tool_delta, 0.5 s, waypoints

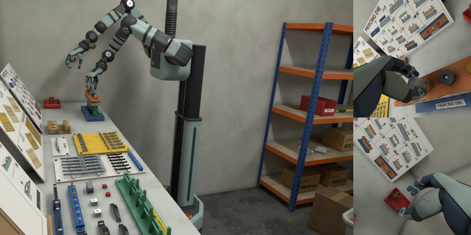R -572 217 1749, -1 100 -1, -91 -1 -42, 38, tips 13 14 104, 20 65 106, 5 65 105, -8 34 56. L -445 313 1645, 0 100 1, 68 -1 73, 25, tips 13 -17 105, 20 -55 105, 5 -54 105, -8 -34 55. Base. Camera 470, 2 26 97, 100 -8 0

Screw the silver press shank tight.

R500500500500500500499t500500500i500500500m500500500r500500500 L500499500500500500495t500499500i500508500m500502500r500500500 B500500500
